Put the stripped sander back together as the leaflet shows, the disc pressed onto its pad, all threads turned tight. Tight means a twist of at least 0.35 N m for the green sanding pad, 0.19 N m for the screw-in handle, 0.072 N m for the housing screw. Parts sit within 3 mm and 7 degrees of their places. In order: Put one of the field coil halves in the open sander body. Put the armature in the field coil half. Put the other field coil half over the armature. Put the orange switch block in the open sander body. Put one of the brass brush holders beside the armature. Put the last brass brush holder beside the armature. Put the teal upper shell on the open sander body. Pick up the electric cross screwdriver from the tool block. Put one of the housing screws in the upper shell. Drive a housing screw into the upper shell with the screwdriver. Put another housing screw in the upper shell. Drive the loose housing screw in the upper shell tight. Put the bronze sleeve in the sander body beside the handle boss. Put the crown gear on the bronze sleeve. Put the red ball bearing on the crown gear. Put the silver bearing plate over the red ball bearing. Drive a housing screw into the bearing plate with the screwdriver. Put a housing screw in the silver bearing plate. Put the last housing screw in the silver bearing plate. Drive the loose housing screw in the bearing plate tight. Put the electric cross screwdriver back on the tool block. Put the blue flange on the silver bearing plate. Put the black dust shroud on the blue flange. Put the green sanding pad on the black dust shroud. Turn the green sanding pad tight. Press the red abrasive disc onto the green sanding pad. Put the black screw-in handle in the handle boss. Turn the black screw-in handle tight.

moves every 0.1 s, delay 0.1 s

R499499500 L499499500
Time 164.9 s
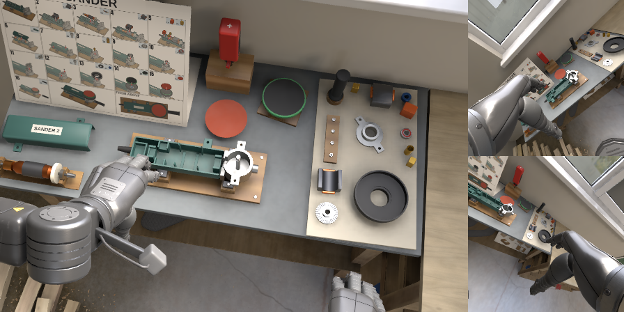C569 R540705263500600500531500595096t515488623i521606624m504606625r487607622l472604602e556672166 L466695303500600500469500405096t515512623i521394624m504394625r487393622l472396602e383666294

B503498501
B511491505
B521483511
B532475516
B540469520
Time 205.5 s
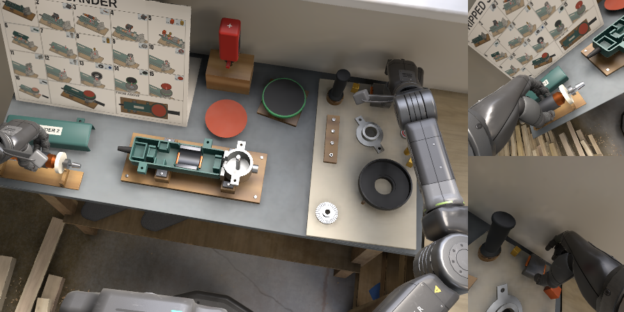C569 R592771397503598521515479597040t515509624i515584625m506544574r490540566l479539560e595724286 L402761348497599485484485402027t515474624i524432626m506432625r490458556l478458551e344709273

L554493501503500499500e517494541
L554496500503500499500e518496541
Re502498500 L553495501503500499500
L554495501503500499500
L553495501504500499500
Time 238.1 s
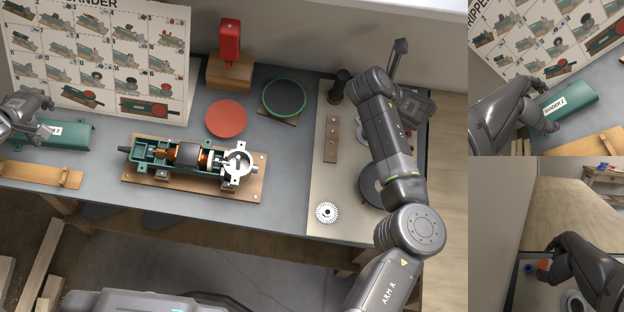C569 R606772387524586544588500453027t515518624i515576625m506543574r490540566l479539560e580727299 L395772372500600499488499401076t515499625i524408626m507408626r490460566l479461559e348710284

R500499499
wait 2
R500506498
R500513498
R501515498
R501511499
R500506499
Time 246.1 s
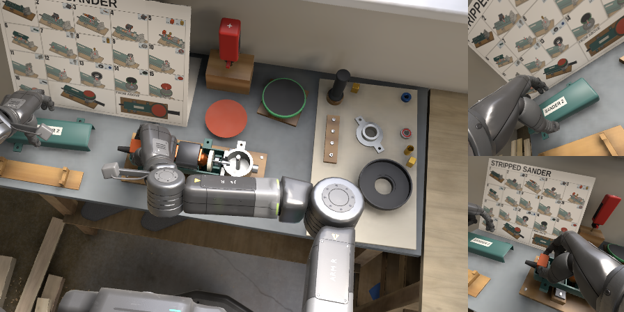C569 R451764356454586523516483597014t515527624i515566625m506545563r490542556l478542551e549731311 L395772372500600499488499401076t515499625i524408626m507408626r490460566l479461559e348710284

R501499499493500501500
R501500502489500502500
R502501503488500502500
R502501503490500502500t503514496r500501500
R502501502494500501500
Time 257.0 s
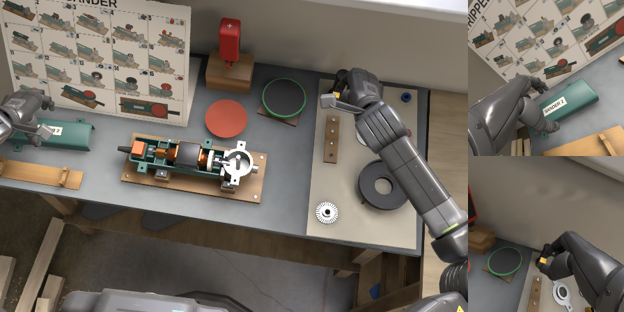C569 R556752381472593525529484594003t515533624i516557626m507545563r490543556l478542551e603718277 L395772372500600499488499401076t515499625i524408626m507408626r490460566l479461559e348710284

R447500482498498500500e489502516
R447501482498497501500e486504518
R447500482498497501500e484503520
R447500481498498501500e481503522
R448500482498498500500e480501523
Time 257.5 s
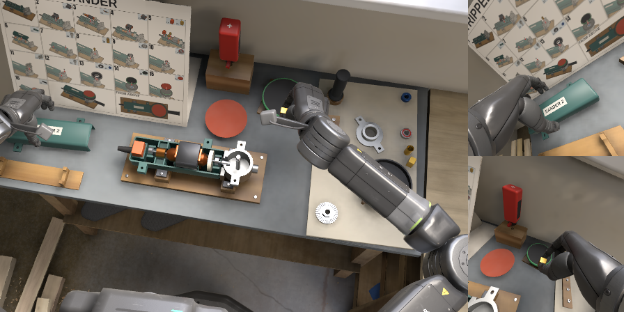C569 R528753372470593520525487596003t515533624i516557626m507545563r490543556l478542551e596719286 L395772372500600499488499401076t515499625i524408626m507408626r490460566l479461559e348710284

R448500482499497501500
R448501482499497501500
R448500482498498501500
R448500482498498500500e466501526
R448500482499498500500e463499525
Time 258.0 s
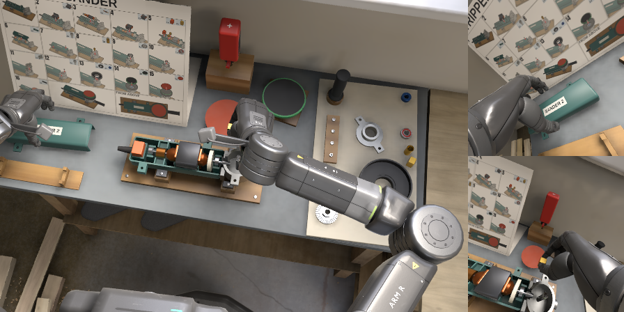C569 R497754362468594516521491597003t515533624i516557626m507545563r490543556l478542551e579721301 L395772372500600499488499401076t515499625i524408626m507408626r490460566l479461559e348710284

R448499482499498500500e461500523
R448500482498498501500e458502521
R449501482498498501500e456502519
R456506484499498500500e461504514
R469513489500498500500e471507508
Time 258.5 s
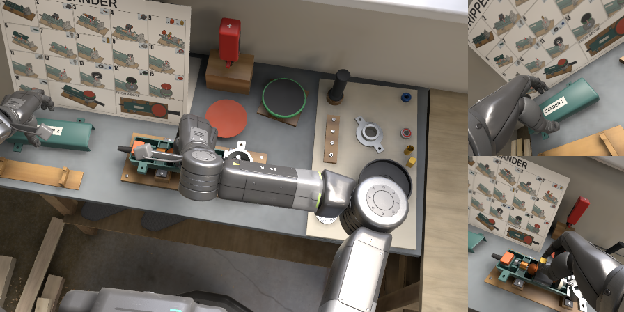C569 R472754353467594512518493598003t515533624i516557626m507545563r490543556l478542551e562721310 L395772372500600499488499401076t515499625i524408626m507408626r490460566l479461559e348710284

R483518493
R494517497
R500511498
hold
R501500499
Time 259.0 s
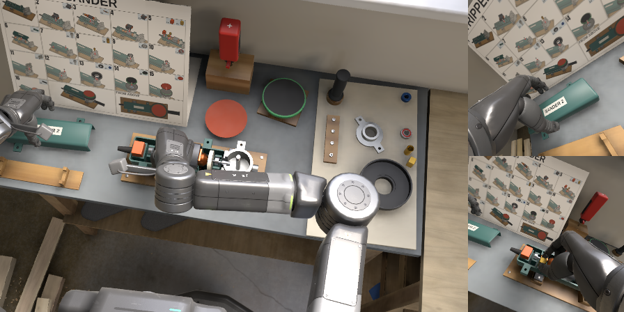C569 R463762350467594512516493598003t515533624i516557626m507545563r490543556l478542551e554726312 L395772372500600499488499401076t515499625i524408626m507408626r490460566l479461559e348710284

hold
hold
Rt503513497
hold
hold
hold
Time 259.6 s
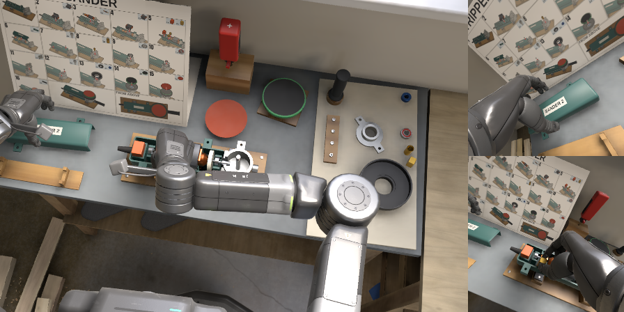C569 R463762350467594512516493598003t516533625i516557626m507545563r490543556l478542551e554726312 L395772372500600499488499401076t515499625i524408626m507408626r490460566l479461559e348710284

R501499499500502494500
R501499500500504487500
R498500500500503484500
R496502500499501484500
R497502499498500490500
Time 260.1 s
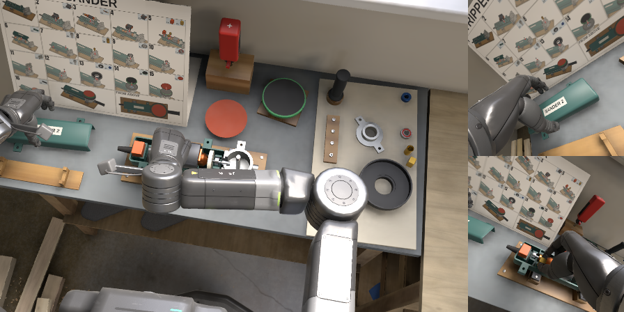C569 R463763351485598512518490598003t516533625i516557626m507545563r490543556l478542551e544721314 L395772372500600499488499401076t515499625i524408626m507408626r490460566l479461559e348710284

R500502499
R500501500500500501500
R499500500501500503500
R501499499502500507500e509503498
R504499498502500511500
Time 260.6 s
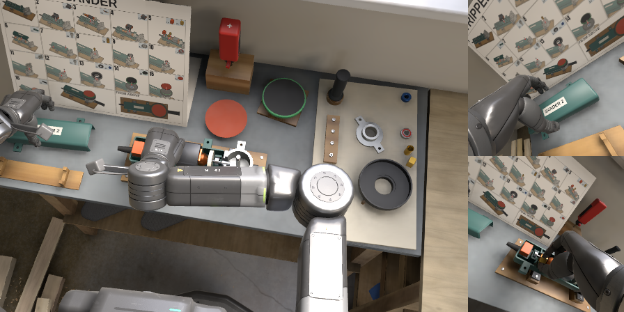C569 R462764351489599511518491598003t516533625i516557626m507545563r490543556l478542551e543722314 L395772372500600499488499401076t515499625i524408626m507408626r490460566l479461559e348710284

R505501498502500513500
R505502498502500512500
R505501497502500510500
R504501498501500506500
R502501499501500503500
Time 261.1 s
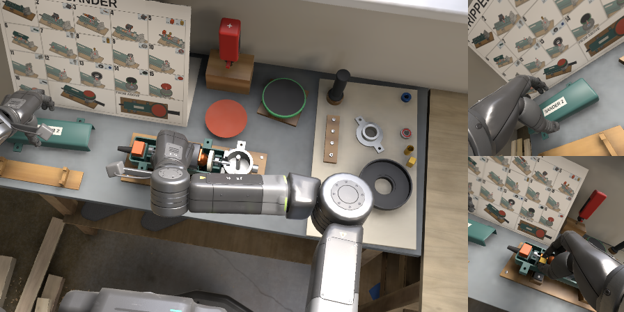C569 R464765350470594515520491598003t516533625i516557626m507545563r490543556l478542551e552727312 L395772372500600499488499401076t515499625i524408626m507408626r490460566l479461559e348710284

R501500499
Rt501513496
hold
Rt500510497i501491497
Rt500503499i500497499
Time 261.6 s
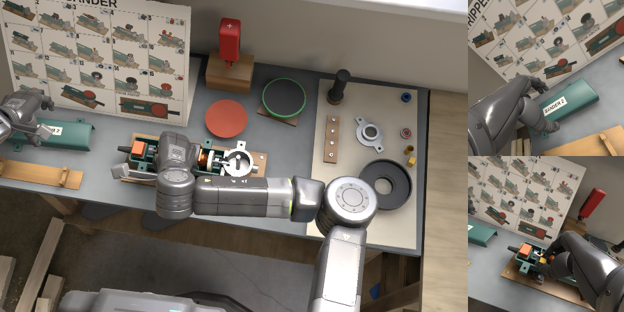C569 R464765350468593515520491598003t516533625i516557626m507545563r490543556l478542551e554728311 L395772372500600499488499401076t515499625i524408626m507408626r490460566l479461559e348710284

Rt500499500i500501500
Ri500502500
Rt501499500i500503500
Rt501499500i500504500
R501499499t501496499i499508500m500500502r500499501l500499501
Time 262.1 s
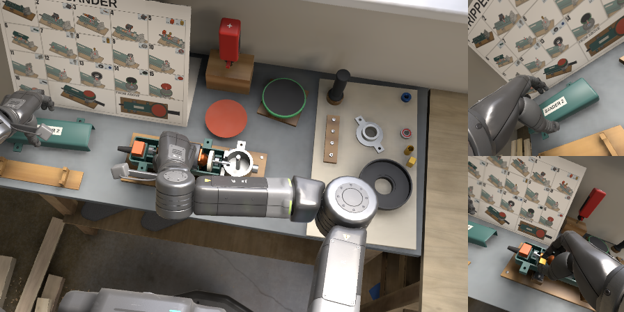C569 R464765350468593515520491598006t516530625i516557625m507545563r490543556l478542551e554728311 L395772372500600499488499401076t515499625i524408626m507408626r490460566l479461559e348710284

Rt499497499i498509500r500499502l501498503
Rt499499500i498509501m500499507r500498506l501498505
Rt499502500m500499504r500499504
Ri499507501m499499507r500497504
Ri499506501m499500505r500498504l500500502
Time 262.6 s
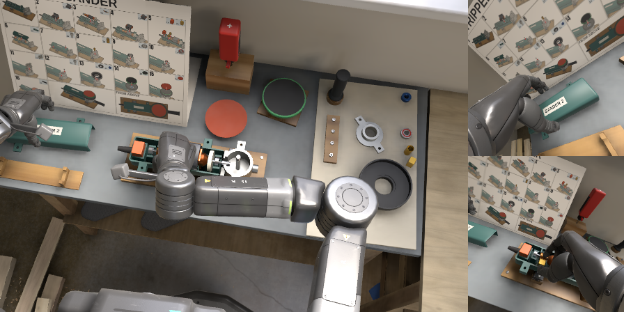C569 R464765350468593515520491598011t516528625i515563625m507544568r490541561l479539555e554728311 L395772372500600500488500401076t515499625i524408626m507408626r490460566l479461559e348710284

Rm500500505
Ri499503501l500500502
R501498499i500499501r500501501l500500502
R501488499i500496500r500501501
R502476499i501495499r500501501e500485503
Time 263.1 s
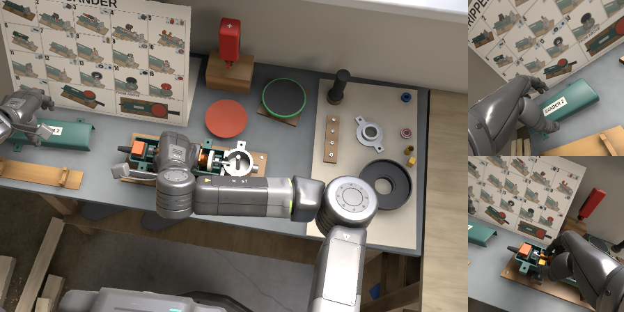C569 R464765350468593515520491598012t516530625i514569626m507543574r490539565l478539558e554728311 L395772372500600499488499401076t515499625i524408626m507408626r490460566l479461559e348710284

R508466499500498499500e507478503
R517461500500496498500e516476500
R532467500499492497500e530480493
R543478501499489497500e542485485
R551491501499488496500e549492478
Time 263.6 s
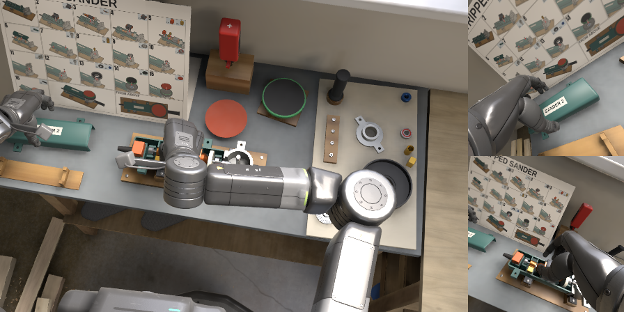C569 R471749351469594513514491599009t516530625i515564625m507543574r490540566l478539559e561718311 L395772372500600499488499401076t515499625i524408626m507408626r490460566l479461559e348710284

R553499501499487495500e550496473
R553504501498487495500e548498469
R554504501498487495500
R553504501499487495500
R553505501499487495500
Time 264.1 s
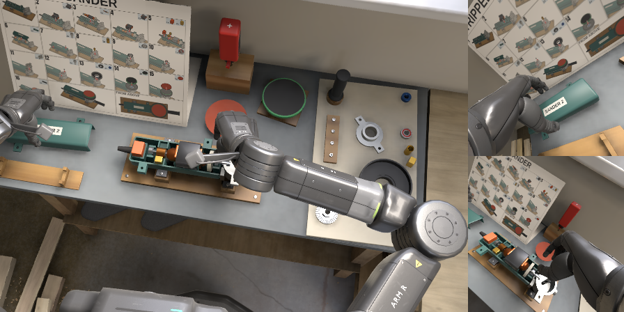C569 R501749351476597503488494599009t516530625i515564625m507543574r490540566l478539559e590716292 L395772372500600500488500401076t515499625i524408626m507408626r490460566l479461559e348710284

R554504501499487495500
R553504501499487495500
R553504501499486495500
R553504501499486495500e518495473
R554504501499487494500
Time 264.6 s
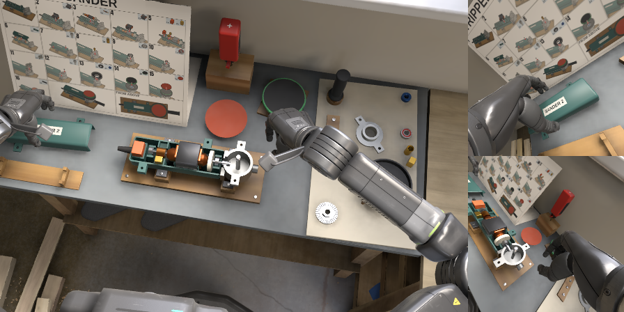C569 R527752352484599497466497594009t516530625i515564625m507543574r490540566l478539559e602715279 L395772372500600499488499401076t515499625i524408626m507408626r490460566l479461559e348710284

R553504501499487494500
R553504501499486495500
R553505501499486495500
R553505501499487495500
R553504501499487494500
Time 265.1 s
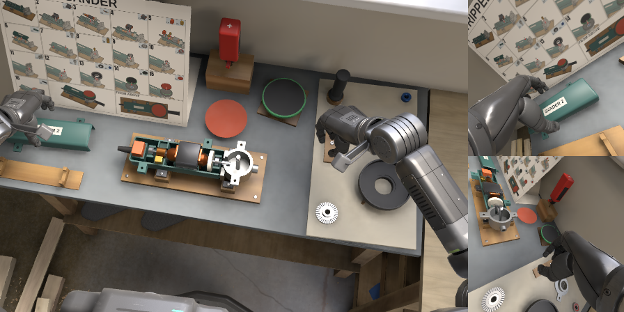C569 R555754353494600493445503583009t516530625i515564625m507543574r490540566l478539559e607715269 L395772372500600499488499401076t515499625i524408626m507408626r490460566l479461559e348710284

R553504501499486494500
R553504500499486494500e499498503
R552504500499487495500e498496505
R552504501499487495500e496497509
R551508501499487494500e494499513
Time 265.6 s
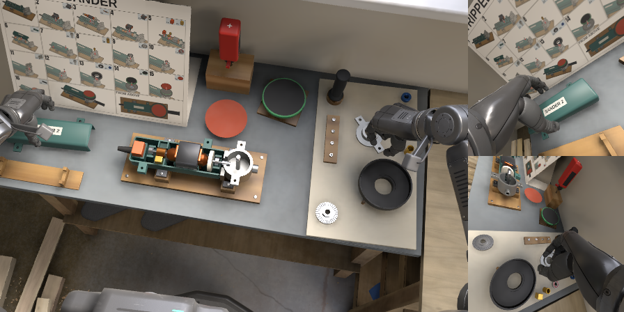C569 R584757354505599490427510568009t516530625i515564625m507543574r490540566l478539559e608715268 L395772372500600500488500401076t515499625i524408626m507408626r490460566l479461559e348710284

R547512500499488494500
R535521500499491496500
R520530500500494498500
R509527499500497498500
R503518499
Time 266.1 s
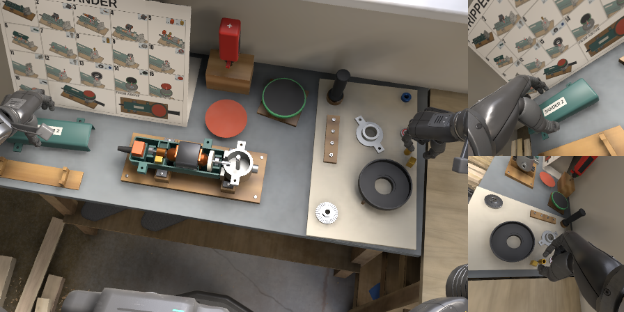C569 R604766355514599491417516553009t516530625i515564625m507543574r490540566l478539559e604717275 L395772372500600500488499401076t515499625i524408626m507408626r490460566l479461559e348710284

R500508499
hold
hold
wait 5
R499499499
R499499499
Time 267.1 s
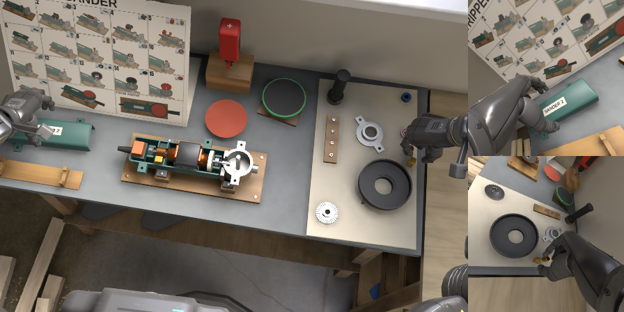C569 R605772355515598491417518553009t516530625i515564625m507543574r490540566l478539559e604719275 L395772372500600499488499401076t515499625i524408626m507408626r490460566l479461559e348710284

R499499499
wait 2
Rt499496500i499504500
hold
Ri500503500
Rt500499500
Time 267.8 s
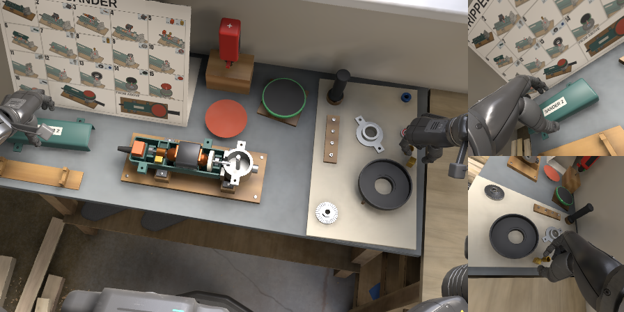C569 R605772355515598491417518553013t515527625i515567625m507543574r490540566l478539559e604719275 L395772372500600499488499401076t515499625i524408626m507408626r490460566l479461559e348710284

R499503499
R499511500500499500500
R500517500
R500517500
R500511499
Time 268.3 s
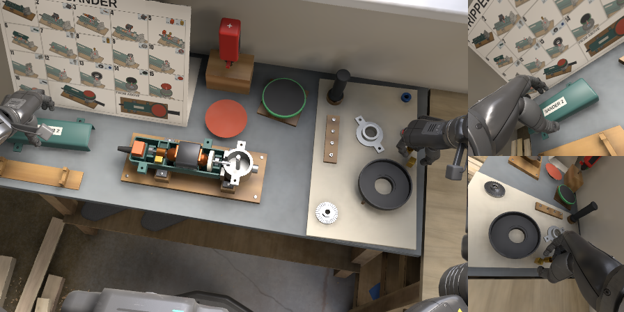C569 R605777355515598490416518552015t515526625i515568625m507544574r490540566l478539559e603721276 L395772372500600499488499401076t515499625i524408626m507408626r490460566l479461559e348710284

hold
hold
hold
Rt500506500i500496500
hold
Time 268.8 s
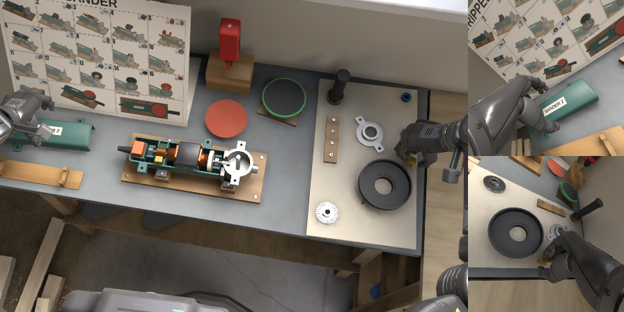C569 R605779355515598491416518552014t515527625i515567625m507544574r490540566l478539559e603722275 L395772372500600500488499401076t515499625i524408626m507408626r490460566l479461559e348710284

Rt500506500i500496500
Rt500505500i500496500
Rt500505500i500496500
Rt500505500i500496500
Rt500503500
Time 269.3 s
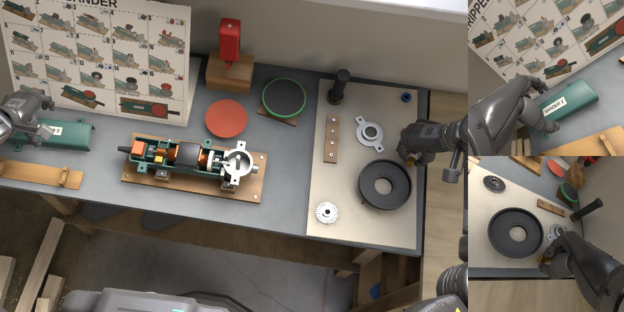C569 R605779355515598491416518552003t515535625i515562626m507543574r490540566l478539559e603722275 L395772372500600499488499401076t515499625i524408626m507408626r490460566l479461559e348710284

Rt500504499i500496499
Rt501508497i501492497m500500497r500500498l501500498
Rt501512496i502489496r500500497
Rt501511496m500500497l501501497
Rt501511496i502489496m500500497r500500497
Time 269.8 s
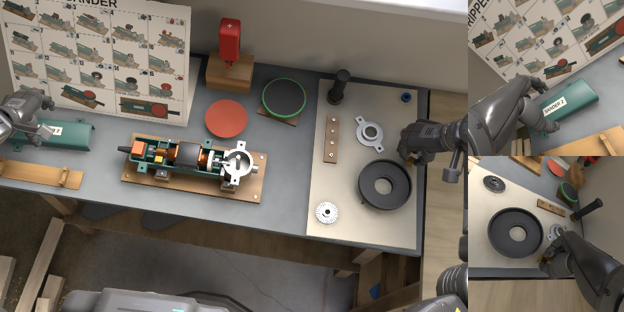C569 R605779355515598491416518552001t515536624i516560625m507544571r490540563l479540557e603722275 L395772372500600499488499401076t515499625i524408626m507408626r490460566l479461559e348710284

Rm500500497r500500497l500500498
Ri502489497m500500497l500500498
Rm500500497r500500497l500500498
hold
Rm500500497r500501497l500501498
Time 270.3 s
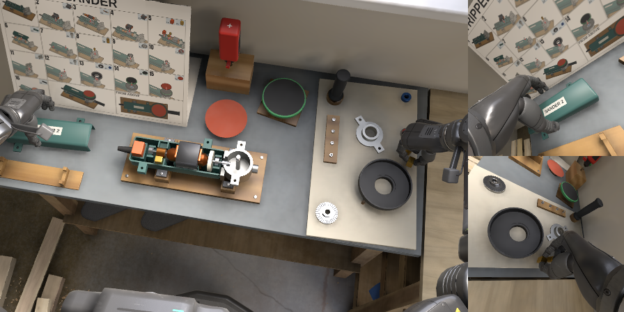C569 R605779355515598491416518552001t515536624i516560625m507544567r490540559l479540554e603722275 L395772372500600499488499401076t515499625i524408626m507408626r490460566l479461559e348710284

R500493499
R499482499m500500497l500501498
R491472500501502500500i501488496m500501498r499501499e505487495
R476469500501506501500
R461473501501509501500
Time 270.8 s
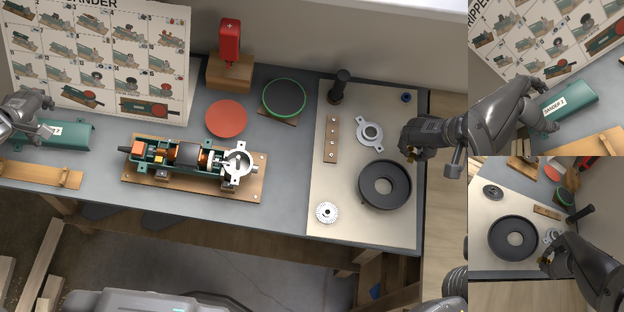C569 R602771355515598491418517554001t515537624i516560625m507544564r490541557l478541552e604719274 L395772372500600499488499401076t515499625i524408626m507408626r490460566l479461559e348710284

R451482501501512501500m500500499r500501499
R446490501501513501500
R444492501501514501500e501496498
R444492501501514501500e499494503
R444491502501514501500
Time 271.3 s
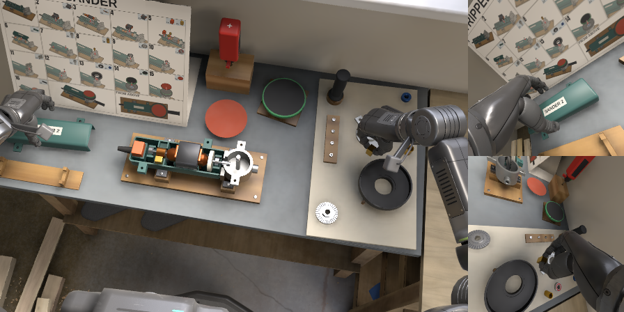C569 R575764356512599490431515571001t515536624i515560625m507545563r490542556l478541551e606717271 L395772372500600499488499401076t515499625i524408626m507408626r490460566l479461559e348710284

R445492501501513501500
R445491502502513501500
R445492501502514501500
R445492501501514501500
R445491501501514501500e481494527
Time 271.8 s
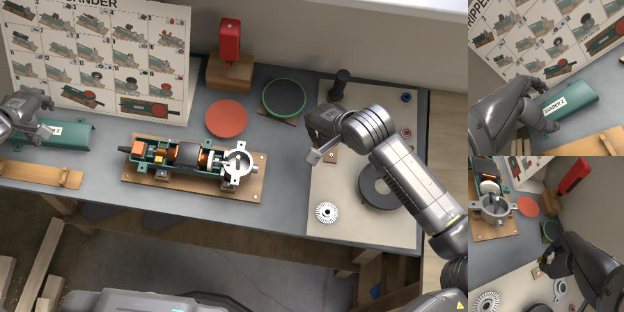C569 R546760357508599490450513586001t515536624i515560625m507545563r490542556l478541551e602715278 L395772372500600499488499401076t515499625i524408626m507408626r490460566l479461559e348710284

R444491501502514501500e477493530
R445491501502514501500e474494531
R445492501501514501500e467495534
R446491501501514501500e464494533
R446491501502514501500e460494532
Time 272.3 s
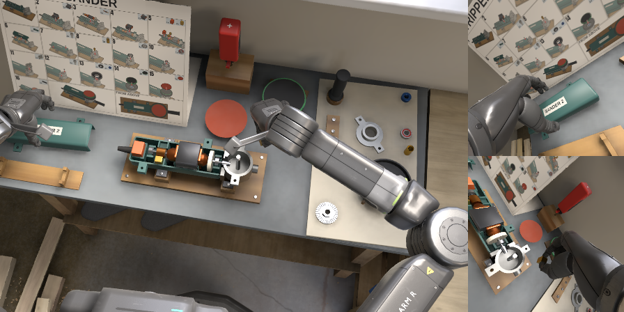C569 R516756358505599490473510596001t515536624i515560625m507545563r490542556l478541551e589712294 L395772372500600500488499401076t515499625i524408626m507408626r490460566l479461559e348710284

R445492501502514501500e455495531
R445491501501513501500e451494529
R446491501501513501500e448493526
R446492501502514501500e446493522
R446493501502514501500e442494518
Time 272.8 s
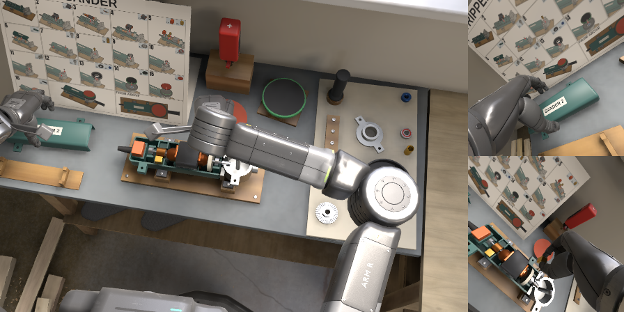C569 R487752359501600492497508600001t515536624i515560625m507545563r490542556l478541551e565709310 L395772372500600499488499401076t515499625i524408626m507408626r490460566l479461559e348710284

R446495500501513501500e440495514
R455505500501511501500e448501509
R472522500501507500500e466511504
R487529499501504500500e483516501
R497523499e493513500
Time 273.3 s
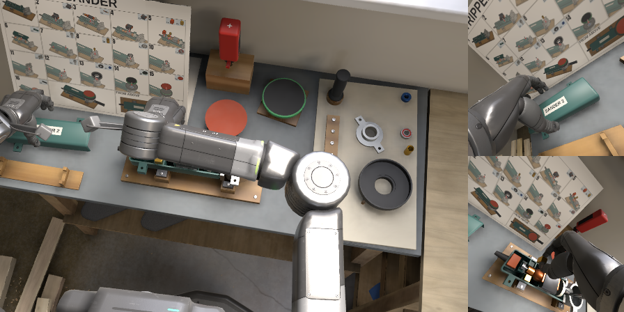C569 R464757360500600494516506599001t515537624i515560625m507545563r490542556l478541551e539709316 L395772372500600500488499401076t515499625i524408626m507408626r490460566l479461559e348710284

R501513499
hold
hold
hold
hold
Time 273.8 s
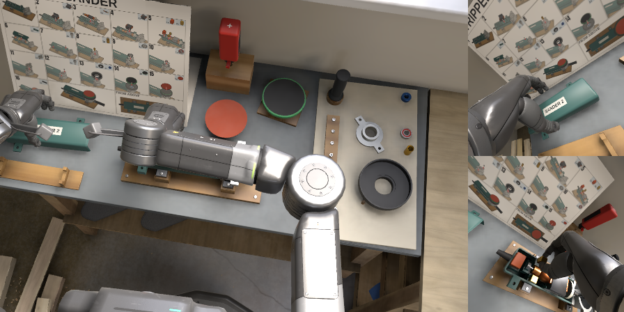C569 R464762360499600494517506598001t515537624i516560625m507545563r490542556l478541551e537713316 L395772372500600499488499401076t515499625i524408626m507408626r490460566l479461559e348710284

R501499499
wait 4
Rt501509498r500501499
R502499499
hold
hold
Rt501511497
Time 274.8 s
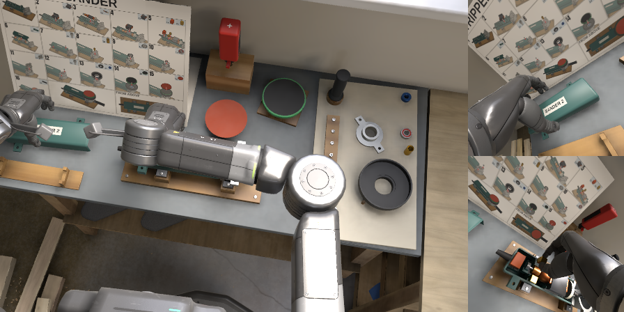C569 R464762360499600494517506598002t515536625i516560625m507545562r490543556l478541551e537713316 L395772372500600499488499401076t515499625i524408626m507408626r490460566l479461559e348710284

hold
R500499497497502496500
R500500496495503491500
R497502497495503486500
R496503499497501485500
R497503499499500490500
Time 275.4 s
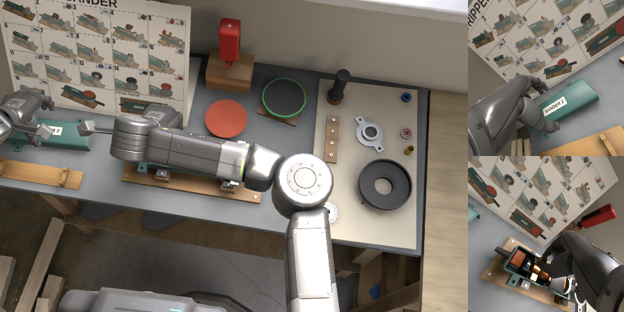C569 R464763359513598488521509597002t515536625i516560625m507545562r490543556l478541551e527711316 L395772372500600499488499401076t515499625i524408626m507408626r490460566l479461559e348710284

R500502499
R501500499500500501500
R500499500501500503500
R501499499502500507500
R503499498502500512500
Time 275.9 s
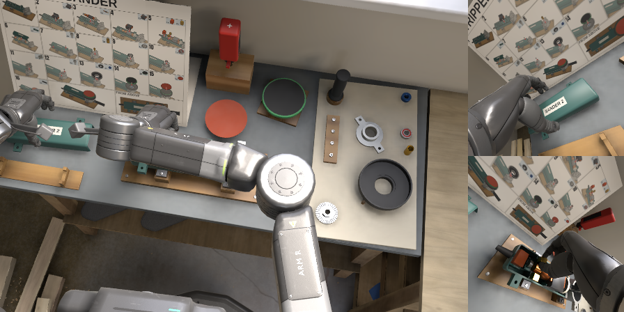C569 R463764360518598488522508597002t515536625i516560625m507545562r490543556l478541551e525711316 L395772372500600499488499401076t515499625i524408626m507408626r490460566l479461559e348710284

R505500498502500513500
R506500498502500512500
R505500498501500509500e518504499
R504501498501500506500e513502499
R503501499501500503500
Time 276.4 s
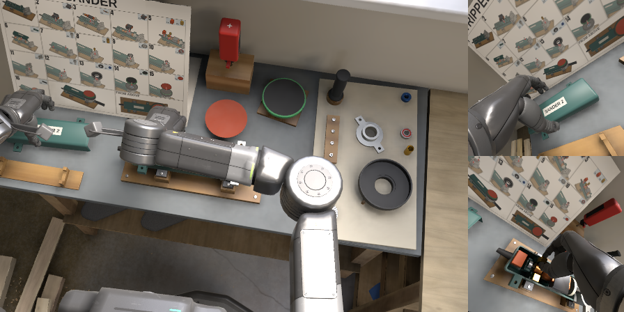C569 R465765359497600491520509598001t515536625i516560625m507545562r490543556l478541551e538714316 L395772372500600500488499401076t515499625i524408626m507408626r490460566l479461559e348710284

R502500499500500501500
hold
hold
Rt501505498i501494498
Rt500501500i500500501
